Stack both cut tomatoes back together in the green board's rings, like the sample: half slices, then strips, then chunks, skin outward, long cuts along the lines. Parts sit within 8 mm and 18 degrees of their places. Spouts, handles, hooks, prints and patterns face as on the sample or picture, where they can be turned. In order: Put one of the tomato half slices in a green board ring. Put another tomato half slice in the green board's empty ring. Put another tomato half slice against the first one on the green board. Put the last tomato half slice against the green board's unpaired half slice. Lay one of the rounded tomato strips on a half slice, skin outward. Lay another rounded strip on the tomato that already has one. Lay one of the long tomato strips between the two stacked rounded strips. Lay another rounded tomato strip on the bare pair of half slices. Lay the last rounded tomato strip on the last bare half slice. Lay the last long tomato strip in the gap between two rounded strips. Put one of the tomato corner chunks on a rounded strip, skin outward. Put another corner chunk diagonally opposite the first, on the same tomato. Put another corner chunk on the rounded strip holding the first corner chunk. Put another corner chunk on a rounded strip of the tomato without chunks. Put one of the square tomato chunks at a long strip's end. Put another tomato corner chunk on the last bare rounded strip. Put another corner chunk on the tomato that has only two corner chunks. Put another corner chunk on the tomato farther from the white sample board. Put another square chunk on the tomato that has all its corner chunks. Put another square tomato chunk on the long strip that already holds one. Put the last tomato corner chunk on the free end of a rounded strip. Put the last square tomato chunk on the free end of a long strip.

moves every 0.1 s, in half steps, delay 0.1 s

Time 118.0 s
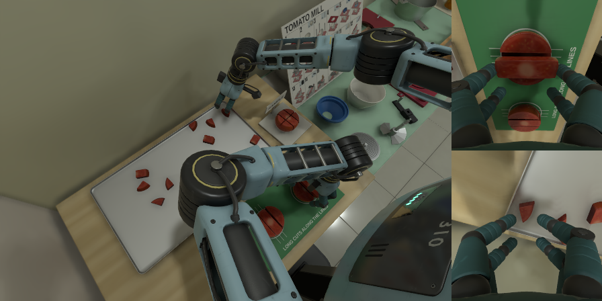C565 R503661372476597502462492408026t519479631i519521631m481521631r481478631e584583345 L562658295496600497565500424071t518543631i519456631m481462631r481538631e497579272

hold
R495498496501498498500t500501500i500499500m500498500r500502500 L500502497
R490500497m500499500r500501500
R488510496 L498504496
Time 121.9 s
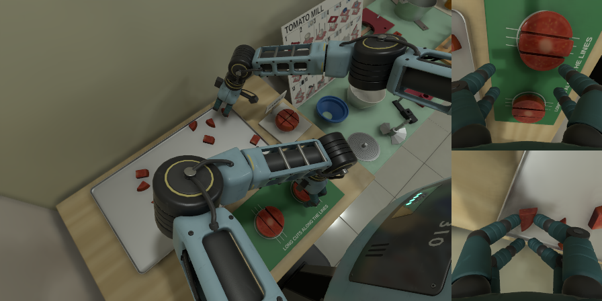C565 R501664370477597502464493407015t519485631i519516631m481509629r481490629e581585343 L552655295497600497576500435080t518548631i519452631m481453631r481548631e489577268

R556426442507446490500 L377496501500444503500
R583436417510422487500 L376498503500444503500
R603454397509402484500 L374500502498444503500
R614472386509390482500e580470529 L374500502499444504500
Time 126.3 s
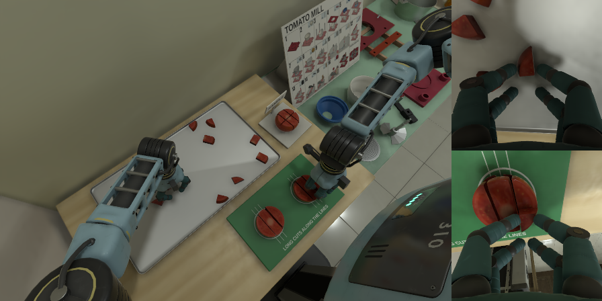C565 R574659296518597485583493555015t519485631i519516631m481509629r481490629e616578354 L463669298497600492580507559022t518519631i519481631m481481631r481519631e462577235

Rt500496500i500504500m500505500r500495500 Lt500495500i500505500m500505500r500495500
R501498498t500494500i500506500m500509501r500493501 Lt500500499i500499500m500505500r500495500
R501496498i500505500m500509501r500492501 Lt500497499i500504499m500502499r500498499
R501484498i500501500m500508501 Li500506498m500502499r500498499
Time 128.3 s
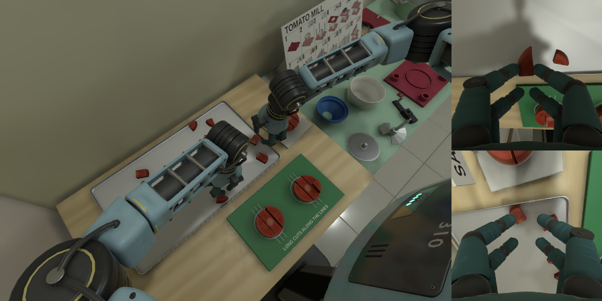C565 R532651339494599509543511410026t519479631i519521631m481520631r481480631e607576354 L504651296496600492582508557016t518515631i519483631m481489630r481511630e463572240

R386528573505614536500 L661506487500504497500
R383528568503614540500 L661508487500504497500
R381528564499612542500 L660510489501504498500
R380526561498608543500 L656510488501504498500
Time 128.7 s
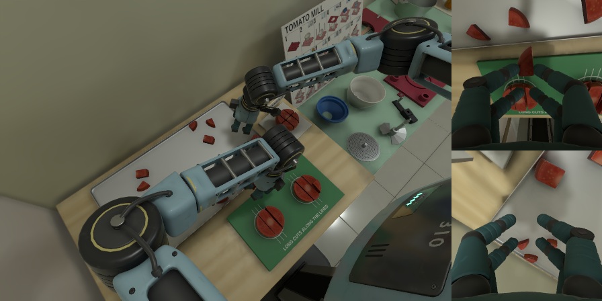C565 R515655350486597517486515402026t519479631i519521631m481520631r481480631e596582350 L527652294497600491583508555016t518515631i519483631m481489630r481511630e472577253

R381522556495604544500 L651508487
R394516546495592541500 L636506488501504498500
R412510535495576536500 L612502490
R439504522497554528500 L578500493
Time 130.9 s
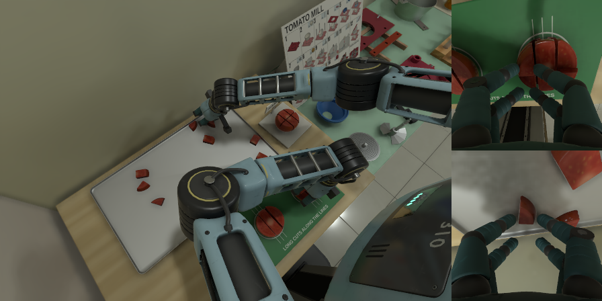C565 R488667363472591531416493446026t519479631i519521631m481521631r481480631e574591334 L562660292497600492585507552016t518515631i519483631m481489630r481511630e496586268

Ri500495500m500496500r500504500 Lt500501500i500499500m500499500r500501500
Rt500506500i500495500m500496500r500504500 Lt500503500i500496500m500496500r500504500
Rt500501499i500500499m500497500r500504500 L500496497t500505499i500494499m500494500r500506500
Ri500500499r500504500 L500492497t500505500m500492501r500507501
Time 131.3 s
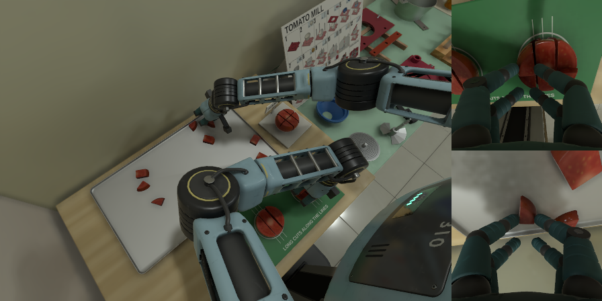C565 R488667363472591530416493445017t519484632i519517632m481515631r481484631e574591334 L562660292497600492585507552019t518517631i519482632m481488630r481512630e496586268

Rt500504498i500495498r500502499 L500476497t500503500i500498500r500506501
Rt500505499i500492498m500498499r500502499 L498462499i500501500m500495501
R502496497 L487456500498502499500r500503500
R502490497 L470460500498508499500i500501500r500502500
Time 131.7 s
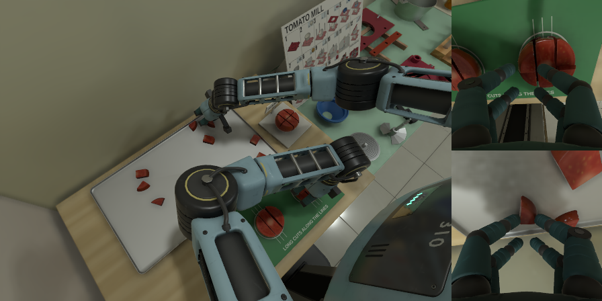C565 R488667363472591530417493445016t519485631i519517631m481512631r481487630e574591334 L562657292497600492585507552027t518521631i519478631m481481631r481519631e495585268

R501476498 L443468500497516500500
R502460497501498498500 L417476501496524499500
R512440491502488494500 L396486503496528499500
R524428481502474487500e531466543 L386494503494530498500
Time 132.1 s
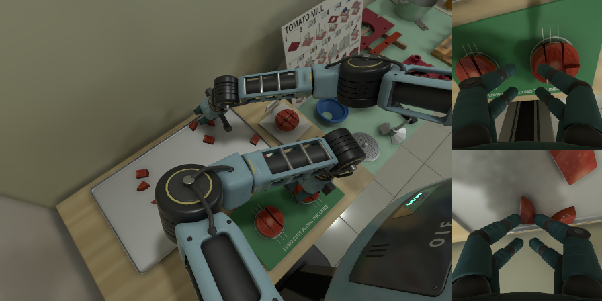C565 R488665363472591530417493445015t519486631i519517631m481511630r481488630e575590335 L556652292497600491588507548026t518521631i519479631m481480631r481521631e488581266

R548426466506452475500 L383498503494532498500
R567436450506428465500 L383498503494534498500
R584454437505410456500 L380498504496534499500
R593470432503398452500 L380498504496534499500
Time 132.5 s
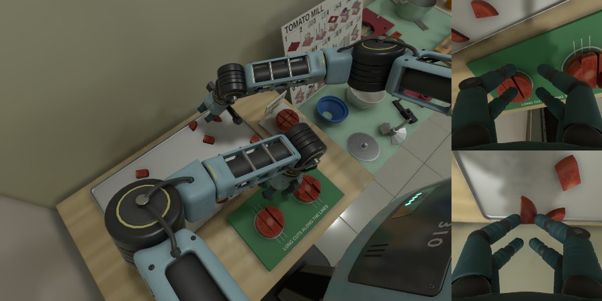C565 R492654360475593528427501432015t519486631i519517631m481511630r481488630e582585343 L538651293496599489595507532026t518521631i519479631m481479631r481521631e476576258

R597484430500392453500 L380500504494532498500
R598494428499390454500 L380500504494532498500
R598498428494388458500 L380502504494534498500
R598500428490388460500 L380504504495534496500
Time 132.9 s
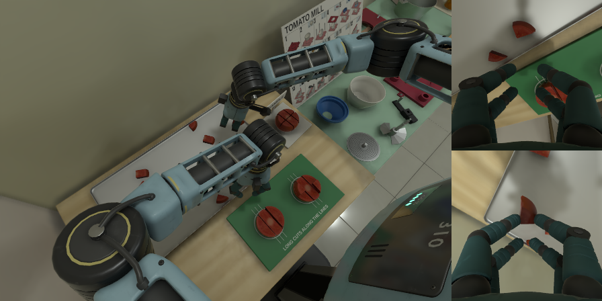C565 R509649348486597518484516403015t519486631i519517631m481511630r481488630e591580349 L515651294496599486599506511026t518521631i519479631m481479631r481521631e468572249

R598500428487386463500 L380508504495534496500
R598502428483386465500e531478515 L380512504495534496500
R598504428481386469500 L380516504494534498500
R598506428476386472500 L380518504494534498500
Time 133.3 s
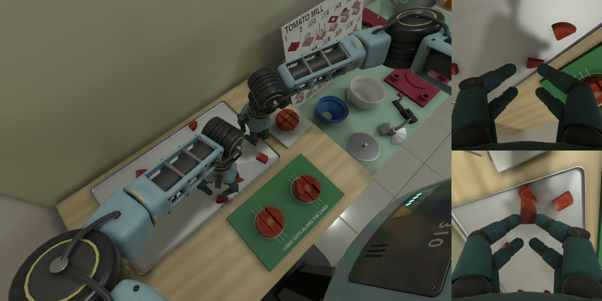C565 R525649336499600508548508413015t519486631i519517631m481511630r481488630e597577352 L496652295495599484600503491026t518521631i519479631m481479631r481521631e463570242

R598506428473386475500 L380520504494532498500
R598508428469386477500 L382522505495532496500
R598508428467386481500 L380522504495534496500
R598508428463388483500 L382520502495534496500
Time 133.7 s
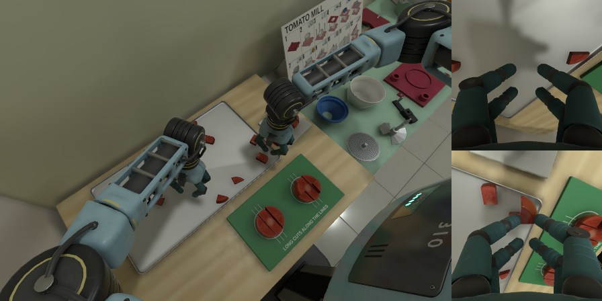C565 R538650326509600499587491452015t519486631i519517631m481511630r481488630e603576354 L478655296494598482597501475026t518521631i519479631m481479631r481521631e461570238

R598508428458388486500 L382518502495534496500
R598508428456390489500 L383516503495534496500
R594508430453394493500 L385514504495532496500
R589506434454402496500 L392510505495530496500
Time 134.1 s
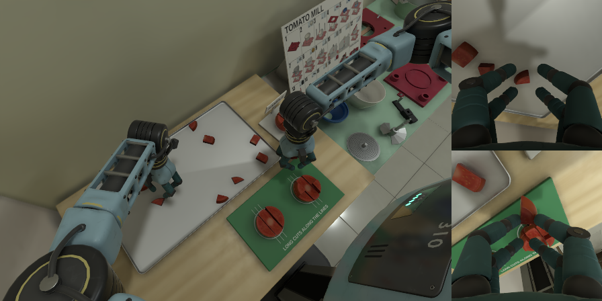C565 R556652313524596488595480523015t519486631i519517631m481511630r481488630e608576354 L456659296494598479589496455026t518521631i519479631m481479631r481521631e462571239

R576504444460418497500 L410506503497526498500
R560502455466436499500 L432502502497522498500
R537500473478462499500 L460500500
R519500484
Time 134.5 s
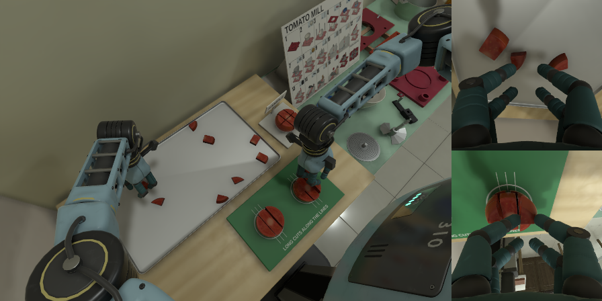C565 R569652303533592480571490569015t519486631i519517631m481511630r481488630e612578354 L440660297493597478581493442026t518521631i519479631m481479631r481521631e464574243

R508500493496494499500
L498498499
hold
L501498498
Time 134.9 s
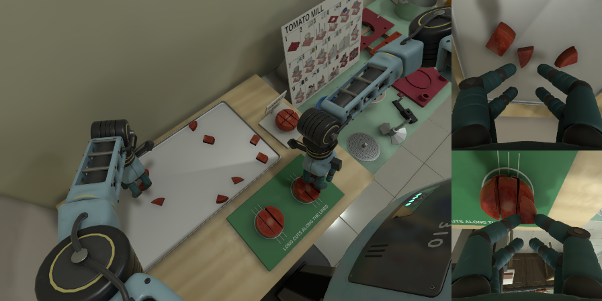C565 R571652301535591478565493575015t519486631i519517631m481511630r481488630e612578354 L437661297493597477580492440026t518521631i519479631m481479631r481521631e465575244

R500506500 L503506500t500499500i500501500
R500518500 L504522501500502503500
R500528500500502500500 L504532501
R501530498 L503534500
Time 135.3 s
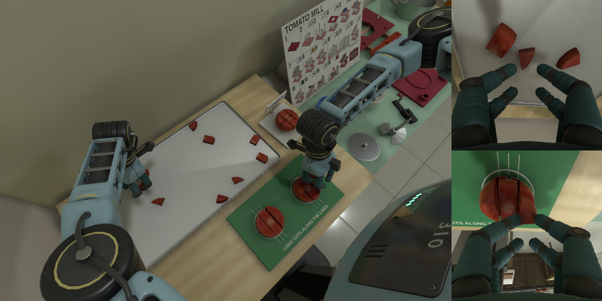C565 R571654301535591478565493575015t519486631i519517631m481511630r481488630e612579354 L437662298492597478579493440025t518520631i519479631m481479631r481521631e466575245

R501524498 L501528498
R501516498 L501520498
R501510498 L502512497
hold
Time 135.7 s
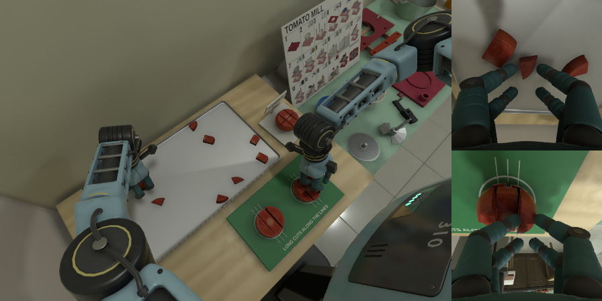C565 R571658302535591477566493575015t519486631i519517631m481511630r481488630e612581353 L437667298491597478579493439024t518520631i519480631m481479631r481521631e468578247

hold
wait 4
L504496498
hold
hold
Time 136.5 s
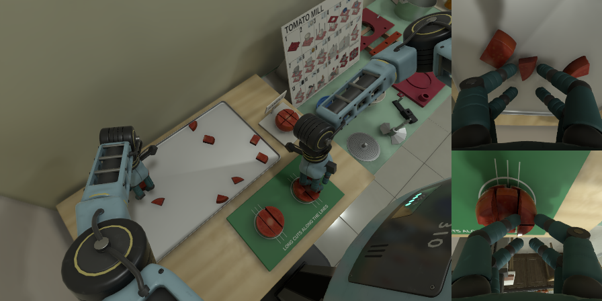C565 R571658302535591477566493575015t519486631i519517631m481511630r481488630e612581353 L437668298491597478579493439024t518520631i519480631m481479631r481521631e468579247

hold
Rt500503499i500495499 Lt500495500i500505500m500505500r500496500
R501500498500498500500t500501500i500498500
Rt500499500i500501500m500501500r500499500 Lt500495500m500505500r500496500
Rt500497500i500503500m500504500r500496500 Lt500495500i500505500m500505500r500496500
